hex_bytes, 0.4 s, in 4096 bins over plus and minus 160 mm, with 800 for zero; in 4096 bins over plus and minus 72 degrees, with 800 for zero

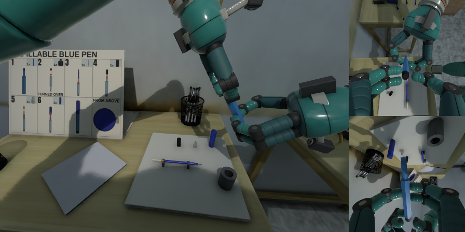R 120 143 214, -75 47 45, -43 16 -89, 9, tips 0 -15 130, 12 11 129, -12 12 131. L 99 88 212, 48 87 -9, -15 -2 -99, 16, tips 0 17 130, 12 -16 130, -12 -16 131. Base. Head 6 32. Camera 297, 0 52 85, 100 0 0

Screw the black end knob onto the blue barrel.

800800800800800800FFF8008008008008008008008008008187FA7F58037FA256DE7800800800800800800800800800800800800800800
